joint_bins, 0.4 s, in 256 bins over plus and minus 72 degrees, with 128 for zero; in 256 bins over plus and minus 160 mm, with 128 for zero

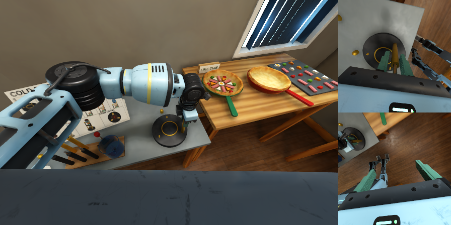R joints 19 123 35 108 -47 104 -145, 335 -369 1268, 0 0 -100, 0 -100 0, 110. L joints 109 1 -100 83 88 -80 4, 448 -70 897, 0 0 -100, -98 -19 0, 28. Torso joints 448. Base. Head 1 54. Camera 163 1 1352, 59 1 -80, 1 -100 0

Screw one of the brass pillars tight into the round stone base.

128 128 128 128 128 128 128 255 128 128 128 128 128 128 219 66 128 128 128 128 128 128
